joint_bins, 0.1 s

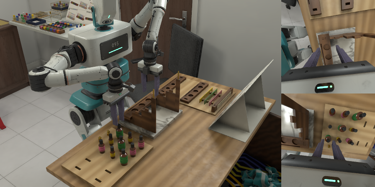R joints 101 58 -97 117 -84 89 -126, 399 -248 120, 0 0 -100, 8 -100 0, 34. L joints 142 6 -135 118 136 -45 165, 344 52 121, 0 0 -100, 100 8 0, 69. Torso joints 343. Base. Camera 1242 -1005 922, -58 64 -51, 75 66 -3

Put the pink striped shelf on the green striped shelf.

128 128 128 128 128 128 128 69 132 141 119 134 123 127 120 136 128 128 128 128
